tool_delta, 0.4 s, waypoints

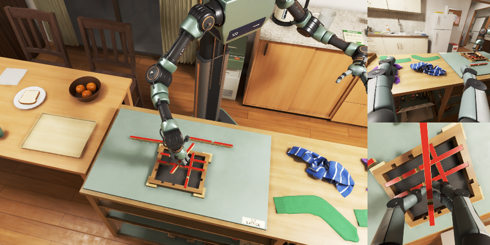R -15 1189 677, 11 98 13, 81 -1 -59, 5, tips 0 -11 144, 12 11 147, -12 12 146. L 851 1007 1000, -44 11 -89, -90 -1 44, 126, tips 0 75 145, 12 -74 147, -12 -74 147. Base. Camera 1290, 0 80 61, 100 0 0

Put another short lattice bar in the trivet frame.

R447452518507500459495t500527484i500476488m500478489 L500500500 B500500500
